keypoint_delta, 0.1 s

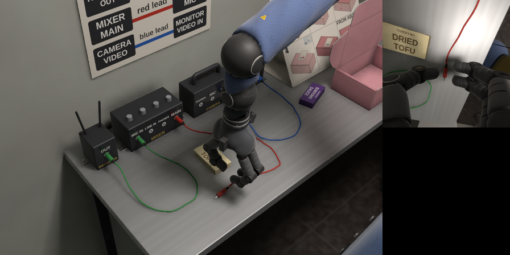R 97 845 740, -1 100 1, 76 1 -65, 25, tips 0 -24 159, 15 23 160, -15 23 160. Base. Camera 903, 0 68 73, 100 0 0

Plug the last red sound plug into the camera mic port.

R495501499506500495499499500t500501501i500500500m500499500 B500500500
